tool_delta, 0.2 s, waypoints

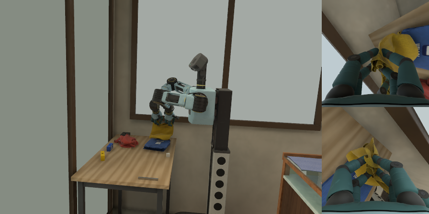R -5 465 2065, 14 77 62, 80 -46 39, 1, tips 19 -19 129, 19 -2 129, -19 6 132, -19 -10 131. L 100 465 2039, 14 77 62, -53 59 -61, 0, tips 18 17 129, 19 1 130, -19 -3 131, -19 8 132. Base. Camera 1450, 1 16 99, 100 -4 0

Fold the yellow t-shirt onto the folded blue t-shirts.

R486477498503498496499t500522490i500470475m500463471r500538472 L505526498498501500500t501477489i500531473m500535471r500462472 B500500500
